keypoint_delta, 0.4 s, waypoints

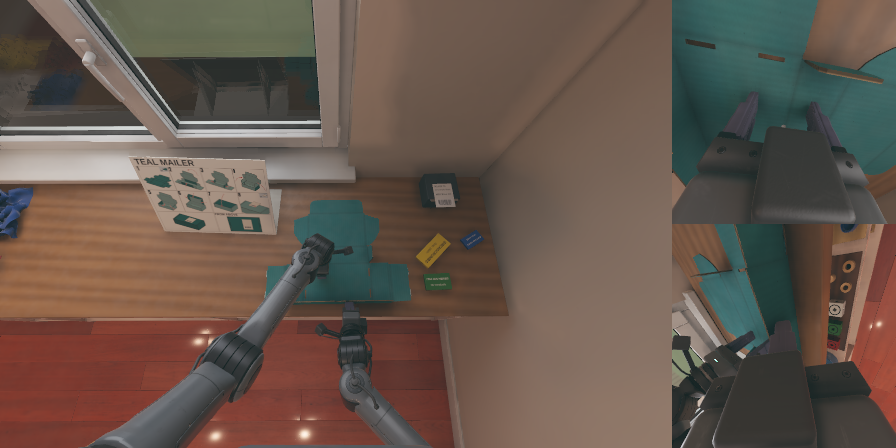R 43 926 75, 0 78 63, 0 63 -78, 0. L -48 965 217, -1 100 -1, -1 1 100, 70. Base. Head 0 69. Camera 1720, 0 93 36, 100 0 0

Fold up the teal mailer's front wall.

R499506539500507491500506489 L500507495499498508497501499 B500500500 E501500
